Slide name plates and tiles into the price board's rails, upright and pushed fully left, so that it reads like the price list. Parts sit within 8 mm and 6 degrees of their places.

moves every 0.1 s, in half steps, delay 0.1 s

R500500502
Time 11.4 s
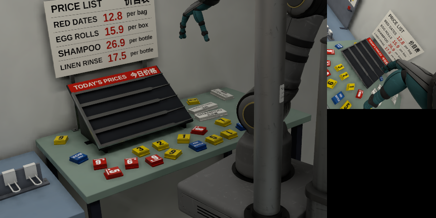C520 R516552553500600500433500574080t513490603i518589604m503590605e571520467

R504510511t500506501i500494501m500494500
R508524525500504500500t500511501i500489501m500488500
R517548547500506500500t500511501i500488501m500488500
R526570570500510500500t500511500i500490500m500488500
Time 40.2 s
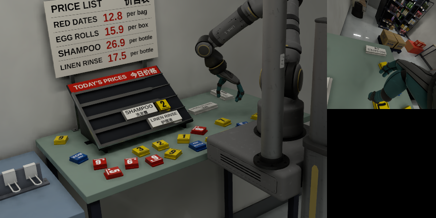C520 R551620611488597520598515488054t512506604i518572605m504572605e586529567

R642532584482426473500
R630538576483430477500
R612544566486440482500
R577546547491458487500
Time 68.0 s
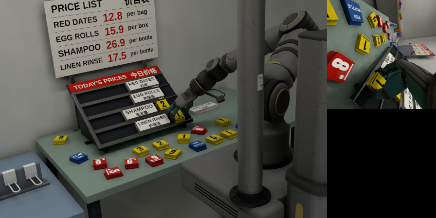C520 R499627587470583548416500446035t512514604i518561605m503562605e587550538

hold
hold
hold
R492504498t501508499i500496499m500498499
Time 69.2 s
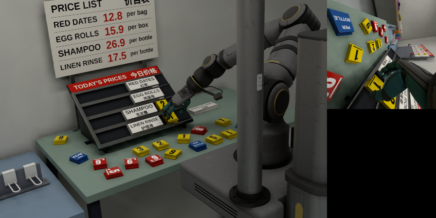C520 R498623581471584546416500446044t511510604i518566605m503567605e587545534

R635498460457500473500
R643512462454500470500
R644522465454500470500
R631534468455500473500
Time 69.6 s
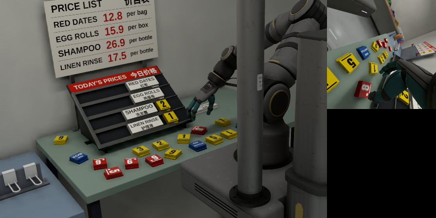C520 R523622573486597522416500446053t512506604i518572605m503572605e590539525

R611544473462500477500
R576548481474500481500
R544546488484500488500
R518530494
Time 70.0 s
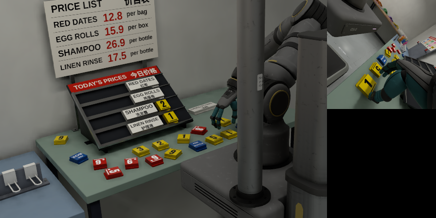C520 R540629568497600503416499446053t512506604i518572605m503573605e592540525

hold
R500504500
hold
hold
hold
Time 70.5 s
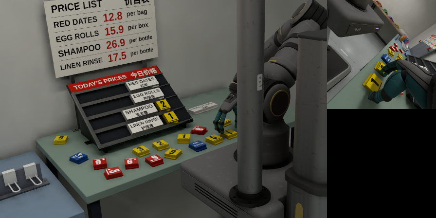C520 R542633567500600500416500446053t512506604i518572605m503573605e592542527

R500512500t500506500i500494500m500495500
R500524500
R500524500t500506500m500495500
R500518500t500505500i500495500m500495500
Rt500504500i500495500m500495500
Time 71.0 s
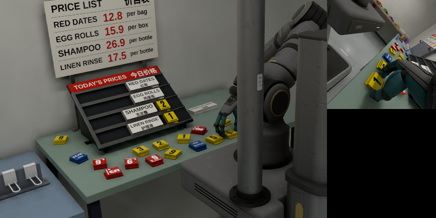C520 R542635567500600500416500446045t512511604i518568605m503569605e592543528

Rt500504500i500495500m500495500
Rt500499500i500500501m500495500
Rt500502500i500499500m500499500
Rt501508499i500495499m500499499
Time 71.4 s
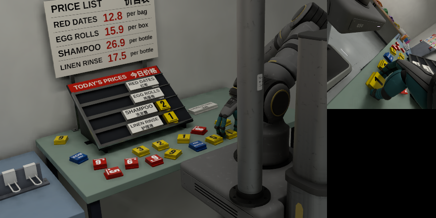C520 R542637567500600500416500446038t512513604i518564605m503564605e592544528

Rt501515498i500491498m500498499
R497488503500504500500t501516497i500491498m500496499
R495468505500508500500t501516497i500490498m500494499
R488448514503524503500
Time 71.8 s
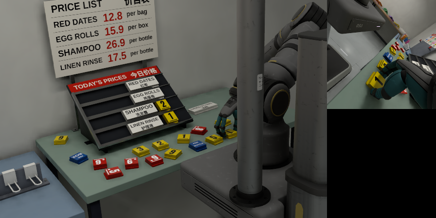C520 R542636567500600500415500447035t513515604i518563605m503564605e592544528

R475436527507546506500
R464434541510570511500i499490498
R455436549511586515500
R452442554510594517500
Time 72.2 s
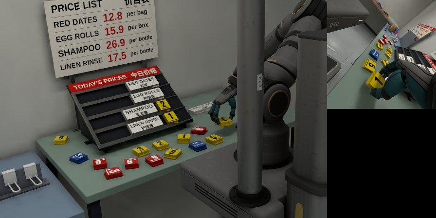C520 R539627571498600504406499467035t513515604i518563605m503563605e591537522

R452448556509596521500
R452452556509596523500
R452454556507596524500
R449456558506596526500
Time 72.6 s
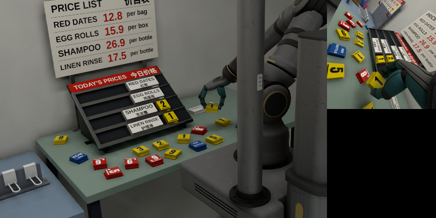C520 R529616582491599514405487529035t513515604i518563605m503563605e589531513

R449458558506596528500
R449460558505596532500
R449460558502596533500e479498526
R449462558501594537500e471500542
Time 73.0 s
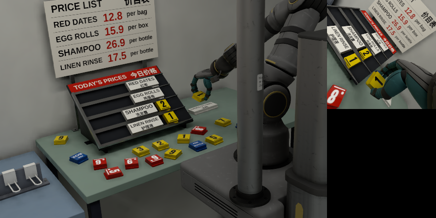C520 R521610591486597522433474570035t513515604i518563605m503563605e585528511

R449464558499592537500e460504554
R449464558498592541500e451508566
R447466559496592542500e443516575
R447466559496590544500e439524582
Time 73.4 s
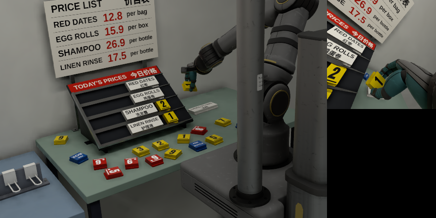C520 R511602602479592532494466594035t513515604i518563605m503563605e579528519

R445470559493588546500e434534585
R445474559491586547500e429544584
R444480561490586549500e423552582
R447488559489578547500e421558574
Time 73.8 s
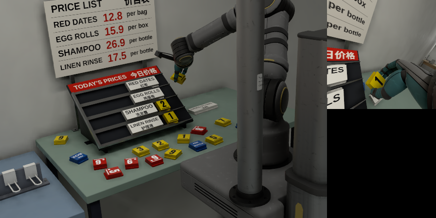C520 R503597612474588540543474586035t513515604i518563605m503563605e569533533

R452500554490568543500
R461510544492552533500
R472514532497534522500
R483514521499518512500
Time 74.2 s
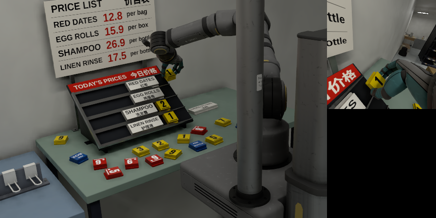C520 R494597622470583547581497558035t513515604i518563605m503563605e556543544

R493508511
hold
hold
hold
R496510509500500500500
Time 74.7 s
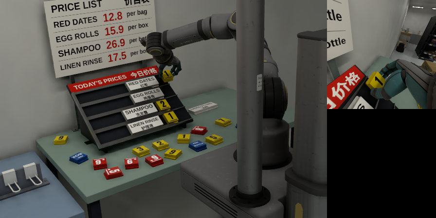C520 R492598624469582548584500554035t513515604i518563605m503563605e552546547

R492520515500502502500
R487522511
R484514500
R473508485
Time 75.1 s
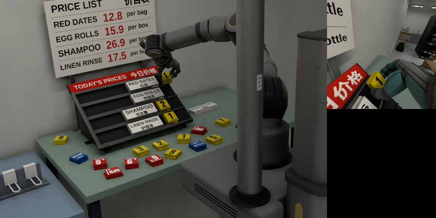C520 R491601626469582549585500553035t512515604i518563605m503563605e551548548

R462510479
R457506473499500498500
R452506470
R448504469
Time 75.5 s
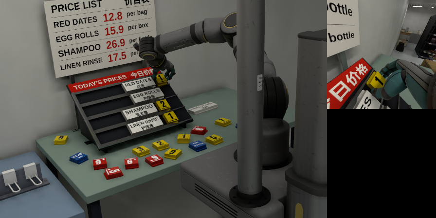C520 R486601622469582549585500553035t512515604i518563605m503563605e547548548

R450502469
R462502479
hold
hold
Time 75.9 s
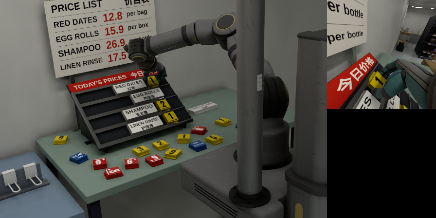C520 R478601617470582548585500553035t512515604i518563605m503563605e541549547

hold
hold
R492502498t500508499i500495499m501497499
R487502493t500499500i500499500m500499500
R484502490i500501500m500501500
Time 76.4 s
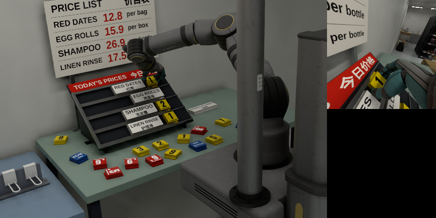C520 R477601617470582548585500553036t512515604i518563605m503564605e541549547

R486498488t500498500i500501500m500501500
R498484481498500500500t500498500i500502500m500503500e507492498
R510472465496500499500t500497500i500503500m500503500e518480492
R518480432487500493500t501492500i500508500m500507500e524472487
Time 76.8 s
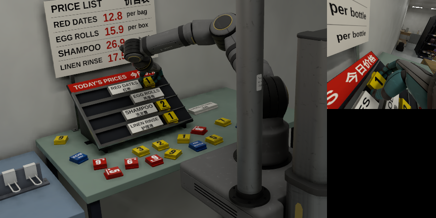C520 R475600614470583548585500553040t512513604i518565605m503566605e540549547

R520500398477502486500t501493500e518472486
R519528371467502482500t501495500
R519550361464502479500
R520566359462502477500
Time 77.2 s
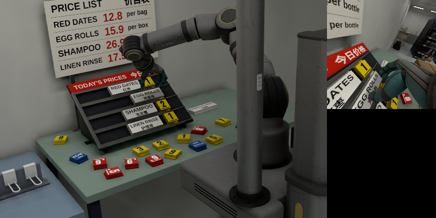C520 R479601596476590536585501553053t513506604i518572605m503572605e543545545

R520576359460504476500
R517584362460504476500
R515590368462504477500e466522506
R513592384468502480500e460526505
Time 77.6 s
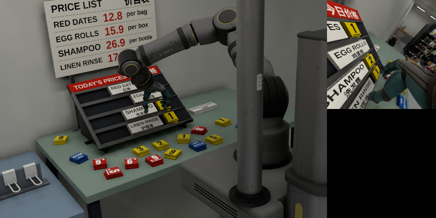C520 R482615572490598516586501551054t513506604i518573605m503572605e541545545

R511588402471502483500
R508574434480502489500
R503558462487502493500
R502536484
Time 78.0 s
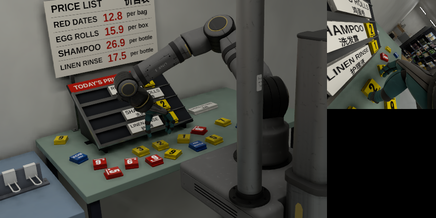C520 R484629556499600501587500550054t513506604i518573605m503572605e535550546

hold
hold
hold
hold
R500512500t500506500i500495500m500495500
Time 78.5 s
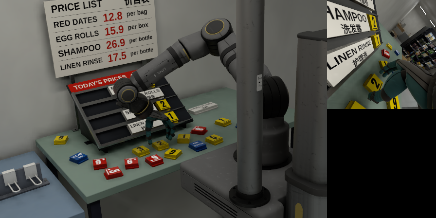C520 R484633554500600500587500549054t513506604i518573605m503572605e533552547

R502522500
R502524500i500495500m500495500
R502516500t500505500i500495500m500495500
Rt500504500i500495500m500495500
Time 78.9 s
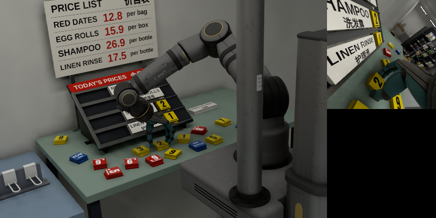C520 R484636554500600500587500550044t513511604i518568605m503567605e532554547

R500502500t500504500i500495500m500495500
Rt500504500i500495500m500495500
Rt499500500i500499500m500499500
Rt500506499i500497499m500499499
Rt500512498i500494499m500497499
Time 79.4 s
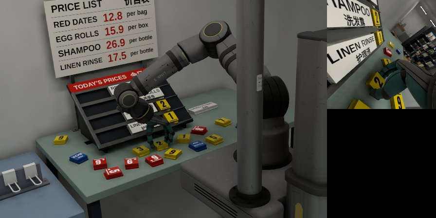C520 R484636554500600500587500549037t513513605i518563605m503563606e532554547

R501488502502498500500t501516497i500491498m501495498
R503468505
R505442524505498503500t501515497i500490498m500493498
R510422552513500507500m500494499e540458489
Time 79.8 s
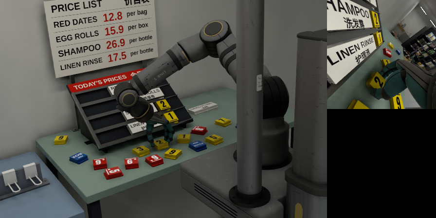C520 R484635554500600501587500550035t513515604i518563605m504563605e533553547

R513408583520500513500e552452488
R517404609525498516500
R518408624529498517500
R518412632531496518500
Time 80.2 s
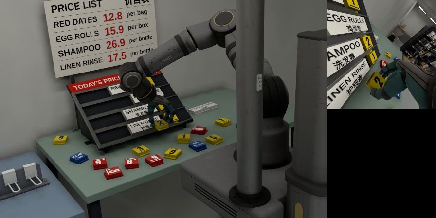C520 R486620567493599510586501550035t513515604i518562605m503563605e540545545

R517418636532498520500
R518422638534498521500
R518428640534498521500e532494497
R517436644535496519500
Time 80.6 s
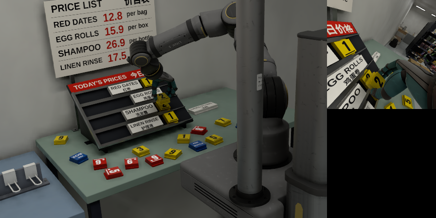C520 R488607587484595525586501552035t513515604i518562605m504563605e548540542

R514452639533496518500
R511472624527498515500
R506492596520498511500t502515497
R500510562513500507500
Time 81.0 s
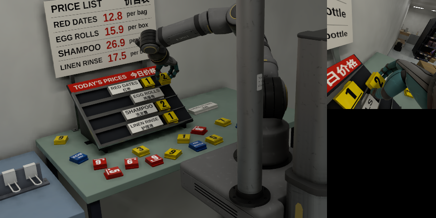C520 R490596614472586544584500554035t513515604i518562605m504563605e551541543

R496516532
hold
hold
R500502502
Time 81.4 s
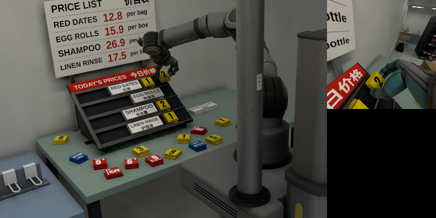C520 R490598622469582548584500554035t514515604i518562605m504563605e550544545

hold
hold
R496510507
R491522512502498500500
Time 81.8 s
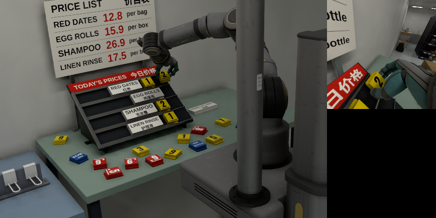C520 R490598623469582548584500554035t514515604i518562605m504563605e550545546

R486522507
R481514495
R469510482498500500500
R455510473496500499500
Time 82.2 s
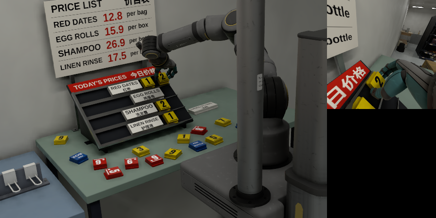C520 R488601623469581549584500554035t514515604i518563605m504563605e548546547

R444508466
R446502467
R460502476500500500500
Re487510503
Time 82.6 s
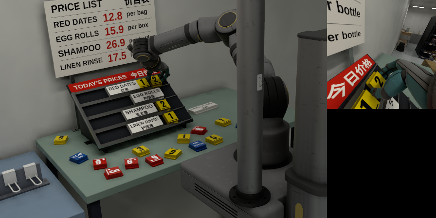C520 R481601619469582548584500554035t514515604i518563605m504563605e543547546

hold
hold
hold
R492502498t501513498i499492499
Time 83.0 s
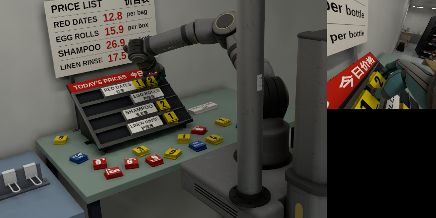C520 R478601616469582548584500554035t514515604i518563605m504563605e541548547

R487500493t500505500i500496500m500498500
R486500490t500499500i500501500m500501500
R488496489t500499500
R500484484t500498500i500502500m500502500
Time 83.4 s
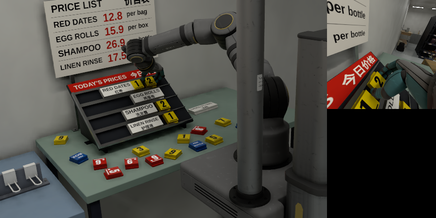C520 R476601615469582548584500554036t514514604i518563605m503563605e540548547

R516472475497498495500t500498500i500502500m500502500
R546482455491490486500t500496500i500504500m500505500
R571502437483480475500t500493500i500507500m500508500
R590532423477472468500t499494500e578454474
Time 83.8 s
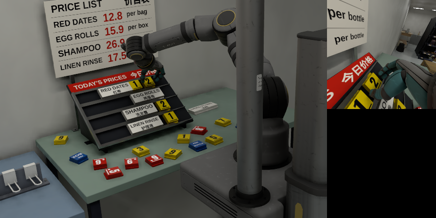C520 R478598611471584546583499556042t514512604i518566605m503566605e543545545

R600552419472468464500
R603568422470464464500
R603578424467464465500
R600586427467464467500e565486477
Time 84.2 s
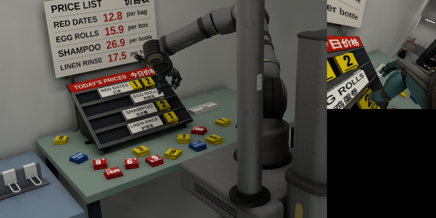C520 R494606597481594529571492570053t513506604i518572605m503573605e556537540

R593590430468464472500e557496485
R581590437471468477500e549506493
R568586448476474482500
R545572466482484488500
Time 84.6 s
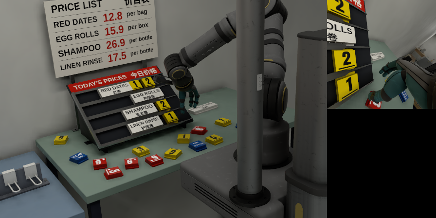C520 R511621585494599509553496585054t513506604i518572605m503573605e566536537

R525556481489490493500
R510534492495496497500
hold
hold
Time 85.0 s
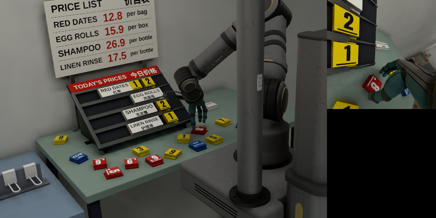C520 R517632580499600501546500589054t513506604i518572605m503573605e568538538

hold
hold
R500512500t500506500i500495500m500495500
R500522500
R500524500i500495500m500495500
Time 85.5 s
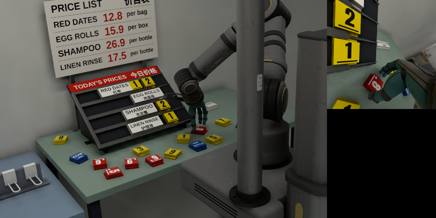C520 R517634579500600500546500589050t513508604i518570605m503571606e568539539

R500518502t500505500i500495500m500495500
Rt500504500i500495500m500495500
Rt500504500i500495500m500495500
Rt500504500i500495500m500495500
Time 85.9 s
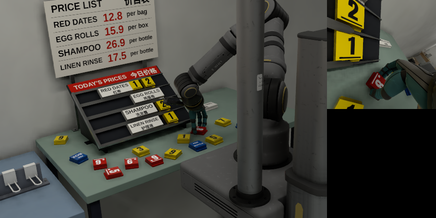C520 R517637580500600500546500589038t513513605i518564605m503565606e567540541

Rt500499500i500501500m500494500
Rt500505499i499497499m500498499
Rt500511498i499494499m500498499
R500488500t501518497i499490498m500497498
R500466502500498500500t501516498
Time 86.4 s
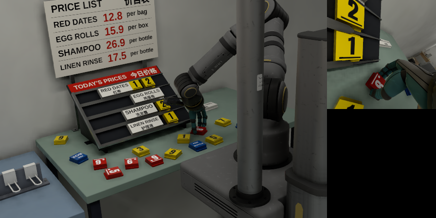C520 R517637580500600500546500589036t513513604i518562605m503563605e567540541

R495442511504480501500t501516497i500490498m500494498e523468464
R486422523509452504500t501515497e540460444
R479416536515426506500e555460433
R473420545521410505500e560472432
